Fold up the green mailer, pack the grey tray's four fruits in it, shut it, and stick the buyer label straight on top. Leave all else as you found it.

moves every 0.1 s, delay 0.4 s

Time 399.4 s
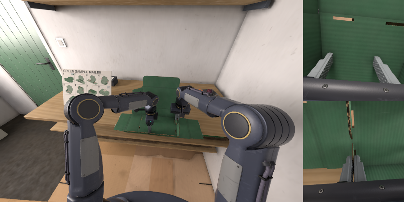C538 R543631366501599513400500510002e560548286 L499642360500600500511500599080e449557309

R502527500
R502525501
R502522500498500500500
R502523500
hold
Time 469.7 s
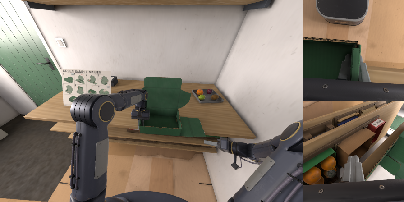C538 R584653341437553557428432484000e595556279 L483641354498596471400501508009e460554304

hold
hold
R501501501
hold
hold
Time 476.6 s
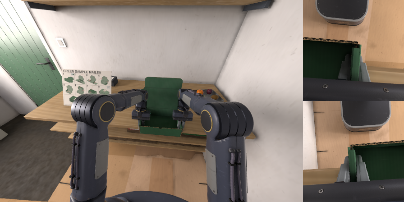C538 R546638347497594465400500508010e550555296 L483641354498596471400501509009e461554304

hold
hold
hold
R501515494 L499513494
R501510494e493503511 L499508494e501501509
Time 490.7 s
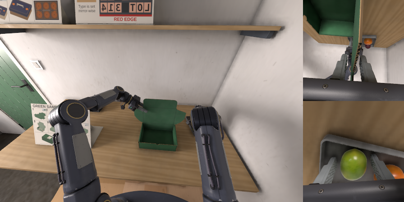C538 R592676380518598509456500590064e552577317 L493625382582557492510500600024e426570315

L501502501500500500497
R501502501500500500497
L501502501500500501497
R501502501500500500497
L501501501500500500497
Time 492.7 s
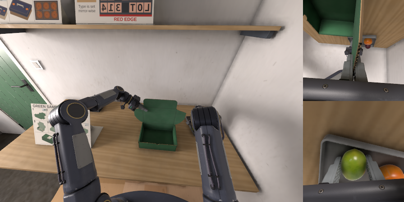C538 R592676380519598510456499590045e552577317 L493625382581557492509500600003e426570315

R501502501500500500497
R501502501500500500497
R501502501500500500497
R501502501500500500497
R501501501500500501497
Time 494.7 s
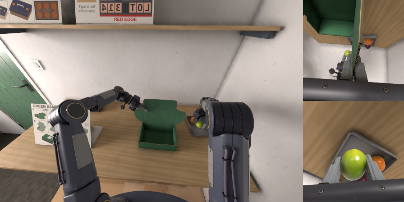C538 R587648366514598515428499569045e554553295 L493625382581557492509500600003e426570316

R463502489499486500500
R452503495499489500497
R447503502500491500497
R445503505500492500500
R445503506500492500500
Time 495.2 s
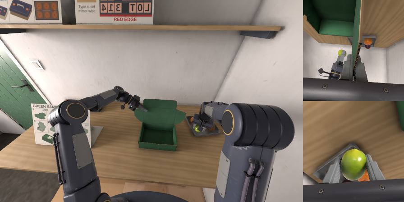C538 R576647358509598519410500544045e556547285 L492625382582557492510500600003e425570316

R445503506500492501500
R445503506500491501497e472503498
R444503506500491501497e471505499
R444504506500491500500
R444503506500492500500
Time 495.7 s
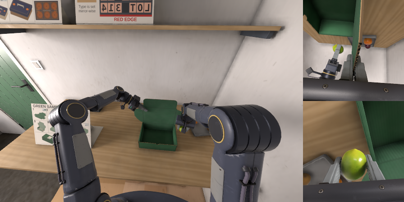C538 R548648359506598520405500530045e545547284 L493625382582557492509500600003e426570316

R445504506500492500500
R450510508500492501497
R453519510500493501500
R465530513500496501500
R477537515
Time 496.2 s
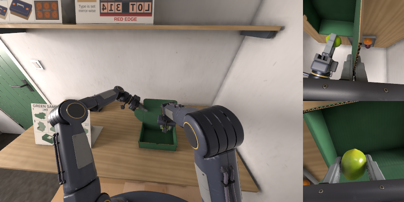C538 R520649362504598521401500515045e531551285 L493624382582557492509500600003e426570316

R487539514
R493535511
R498530509
R500527507
R501521505
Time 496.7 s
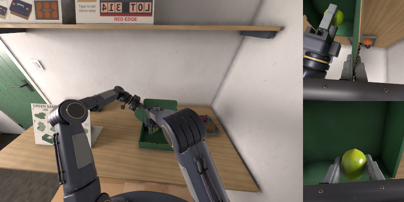C538 R502663368502598521400500508045e521562295 L493624382582557492509500600003e426570315

R502516504500499500516
R502509503
R502505502500500500500
hold
hold
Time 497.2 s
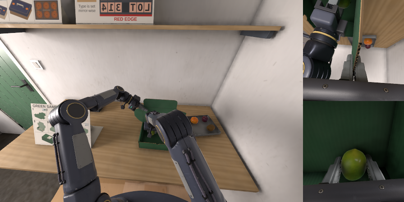C538 R501675371501598521400500508045e518569301 L493624382581557492509500600003e426570315

hold
R501501500
R501493499
R501483497
R503470493
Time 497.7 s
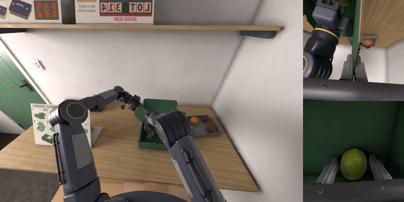C538 R502676371501598521400500508061e518570301 L493624382581557492509500600003e426570315

R507461489
R514456487
R522458486
R535467488499502500500e519475476
R545480490498505500503e520481482
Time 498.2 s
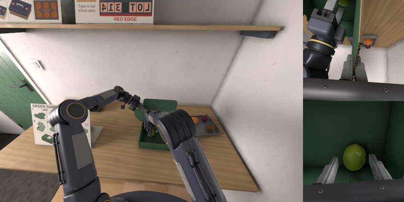C538 R503664368501598521400500508061e521562295 L493624382581557492509500600003e426570315

R552492493498506500500 L502502501
R557498495498506500505
R556501496498506500500
R557501496498507500500
R557501495499507500500
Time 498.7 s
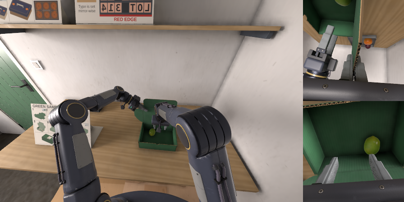C538 R521649362502598520401499513064e533551286 L493625382581557492509500600003e426570316

R557501496499507500503
R556501496498506500500
R556501496498506500500
R556501496498506500500
R556501496498506500503
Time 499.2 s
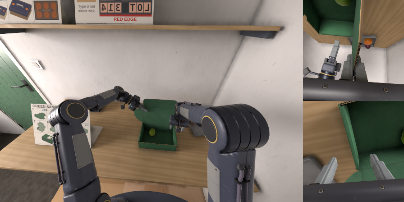C538 R549648359504598517403499525069e547548285 L493625382581557492510500600003e426570315

R555501496499506500500
R555501496499506499500e515502500
R557501496498507499500e515503502
R555501496498506500503e516504504
R556501498499506500500
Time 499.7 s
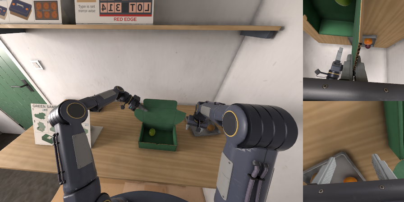C538 R577648356505599514406500535072e559548286 L493625382581557492510500600003e426570315

R555502501499507500500
R547503511500510500500
R536504522501513499500
R524505533503516498500
R515506539504517498500
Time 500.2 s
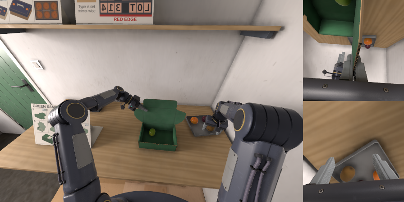C538 R605647355507599511411501545075e569552290 L493625382582557492509500600003e425570315

R511508544505518498500
R509511543504517497500
R507517531503512498500
R505523517
R504520506
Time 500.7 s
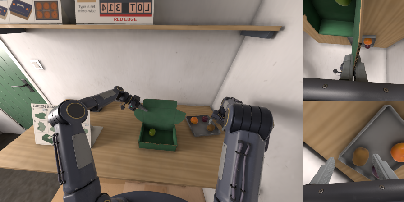C538 R617649371512598513427500568075e571564304 L492625382582557492509500600003e425570315

R502510503
hold
hold
hold
hold
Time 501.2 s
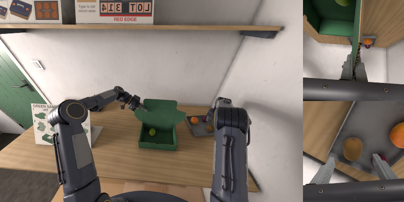C538 R619656379515598514434500576075e571572311 L493625382582557492509500600003e425570315

R502502502
hold
hold
hold
R502511502
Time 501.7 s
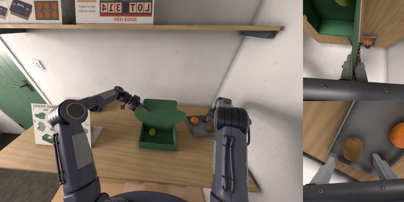C538 R619656379515598514434499575075e571572311 L493625382582557492509500600003e426570315

R504520503
R506530504
R507534505
R506534504
R505529504
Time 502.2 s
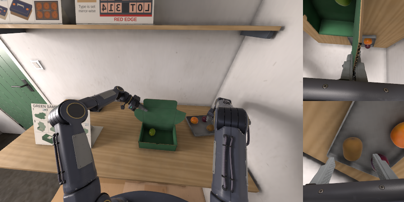C538 R620660380515598514434500575075e572574313 L493625382582557492509500600003e426570315

R504523504
R504517503
R503510502
hold
hold
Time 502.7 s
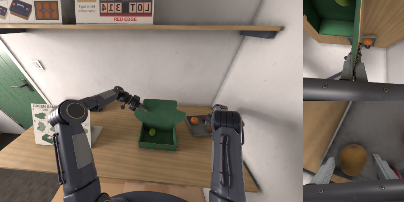C538 R622674382515598514434500575075e575583317 L492625382581557492509500600003e425570315

R501501501499500500497
R501501501499500500497
R501502501
hold
R501502501500500500497
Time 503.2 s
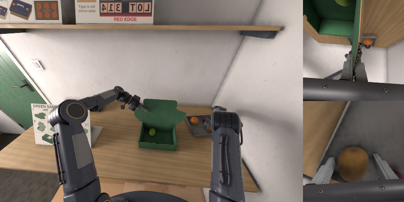C538 R623676382515598514434500575075e575584318 L492625382581557492509500600003e425570315

hold
R501502501500500500497
R501502501500500500497
R501502501500500500497
hold
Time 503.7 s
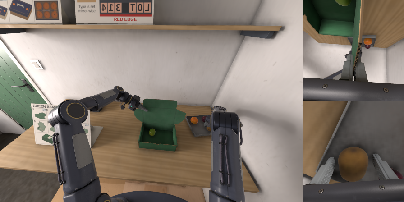C538 R622676382516598513434500575075e575584318 L492625382581557492509500600003e425570315

R501502501500500500497
hold
R501502501500500500497
hold
R501503501500500500497
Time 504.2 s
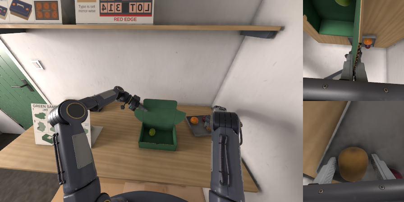C538 R622676382516598513434500575066e575584318 L492625382581557492509500600003e426570315

hold
R501502501500500500497
hold
R501502501500500500497
hold
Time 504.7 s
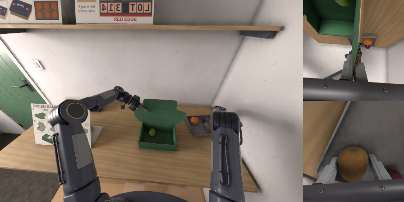C538 R622676382516598514434500575060e575584318 L492625382581557492509500600003e426570315

R501503501500500500497
hold
R501502501500500500497
hold
R501502501500500501497
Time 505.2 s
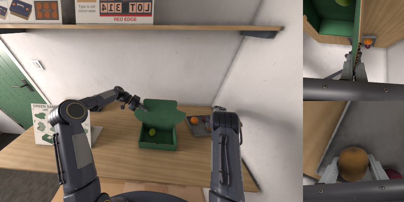C538 R622676382516598514434500575053e575584318 L492625382581557492509500600003e426570315

R501502501500500501497
R501502501500500500497
R501502501499500500497
R501502501499500500497
R502502501500500500497
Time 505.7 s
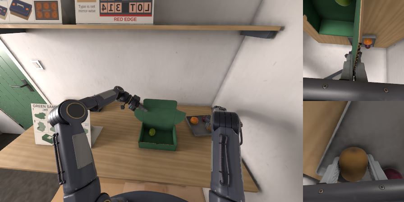C538 R622676382516598514434500575050e575584318 L492625382581557492509500600003e425570315

R502502501500500500497
R501500501500500500497
R500490500500500500497e491489496
R498476499500500500497
R496461498500500500497
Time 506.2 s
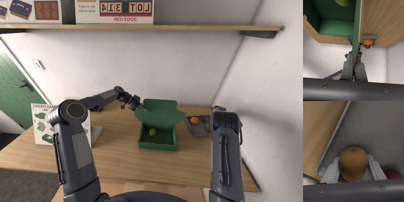C538 R623676382516598514434500575049e575584318 L492625382581557492509500600003e425570315

R493452495500500500497
R486452490500497500497
R477459484499494500497
R467474477499488500497
R460486474500484501497
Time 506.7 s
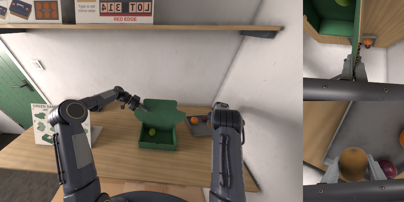C538 R621661380516598514434500575049e572575314 L492624382581557492509500600003e425570315

R455495470500481501500
R453498471499481500497
R450500474499481500497
R449501477499482500497
R448502481499486501500
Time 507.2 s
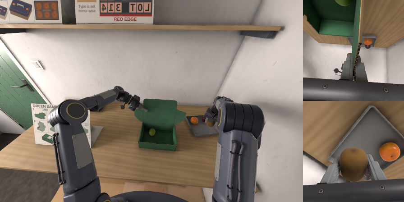C538 R603648368512598517420500559049e564556298 L492624382581557492509500600003e426570315

R446502484500490501500e478486477
R445502488500493500500e475489481
R445503491499494500497e476493485
R444503494499494500497e476495488
R444503496500494501500e475497490
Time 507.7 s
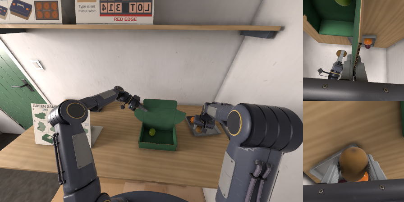C538 R576647357507598520406500535049e557547284 L493625382581557492509500600003e426570316

R443503496500493501500
R443504496500493500500
R445503496500493500500
R445503496500494501500
R444503496500494501500
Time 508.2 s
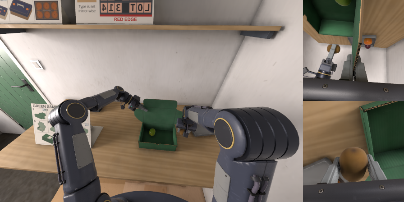C538 R547648353505598520403500525049e545545279 L493625382581557492509500600003e426570316

R445505496499494500500
R448511498500494500500
R452519499500494501500
R463531501
R476538503
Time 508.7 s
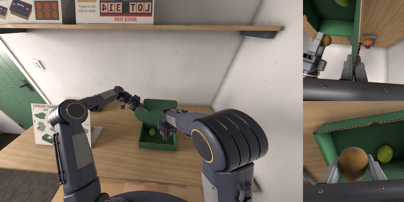C538 R519649350503598521401501514049e532547277 L493625382581557492509500600003e426570316

R487540505
R493536506
R498531506
R500527505500500500500
R501519504
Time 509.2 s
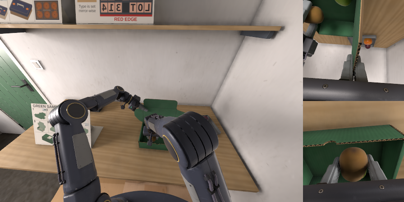C538 R501664350502598521400500509049e520555284 L493625382581557492509500600003e426570315

R501514503500500500516
R502508503
R501504502
hold
hold
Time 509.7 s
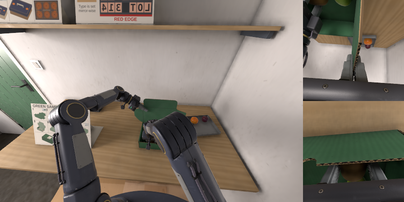C538 R500675352502598521400500509049e516562291 L493625382581557492509500600003e426570315

hold
R502500500
R501492498
R502481497e501487483
R504468495e506481476
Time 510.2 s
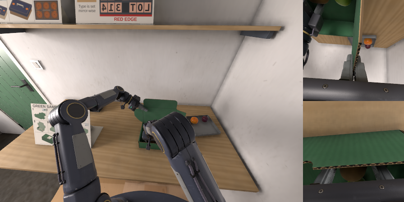C538 R500676353502598521400500509065e516562291 L493625382581557492509500600003e426570315

R509458494
R517454495
R526457497500500500503
R538469501499501500500
R548481503499502500505
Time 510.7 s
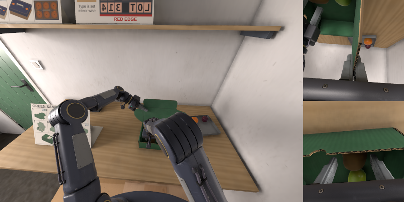C538 R501663350502598521400500509065e519555283 L493624382581557492509500600003e426570315

R554494505498503500500
R557498505499503500500
R557501506499503499500
R557500506499503499504
R556500506499503500500
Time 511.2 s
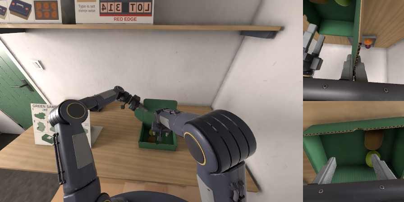C538 R521648350502598520401500511070e535546278 L493624382581557492510500600003e426570315

R555500505499503500500
R556501506499503500500e520500502
R556501506499503500504e519501504
R555501508499503500500
R556500512499503500500
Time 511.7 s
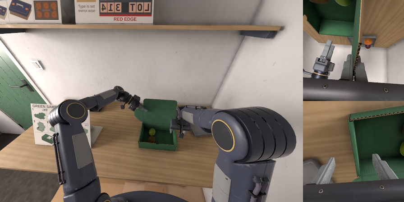C538 R549648353503598518401500516074e549545280 L493624382581557492510500600003e426570315

R552501520499503499500
R546502528501504499500
R537504539503504499500
R531504547505505499503
R521505553506505499500
